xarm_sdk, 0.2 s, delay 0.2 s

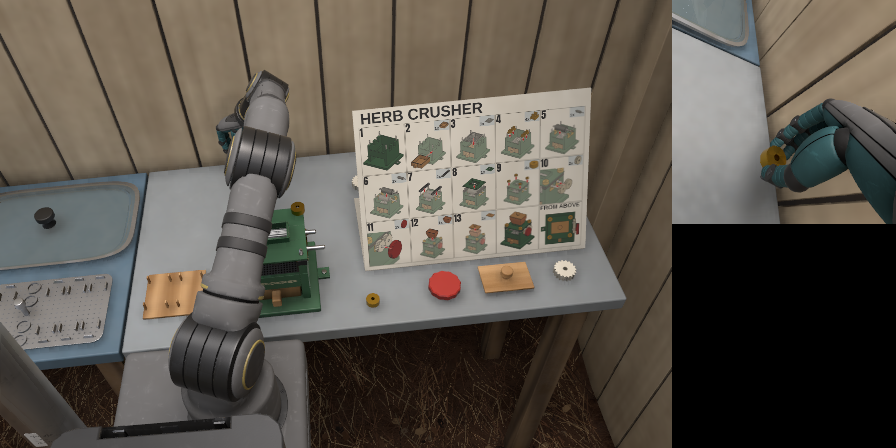R 629 25 78, 0 0 -100, 63 78 0, 17, tips 12 22 105, 19 52 106, 3 51 105. Base. Camera -370 -164 956, 66 0 -75, -6 -100 -5
arm.set_servo_cartesian([628.7, 24.7, 77.9, -179.9, 0.0, 141.3])
arm.set_gripper_position(175)
arm.move_thumb(11.9, 22.2, 104.6)
arm.move_index(18.5, 52.0, 106.0)
arm.move_middle(3.1, 50.7, 105.0)
base.move(0.0, 0.0, 0.0)

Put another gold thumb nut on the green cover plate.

arm.set_servo_cartesian([627.6, 24.6, 78.6, -180.0, 0.0, 141.3])
arm.set_gripper_position(18)
arm.move_thumb(14.9, 38.2, 99.6)
arm.move_index(16.6, 39.0, 101.0)
arm.move_middle(3.3, 47.2, 103.8)
base.move(-63.2, 1.7, -0.1)
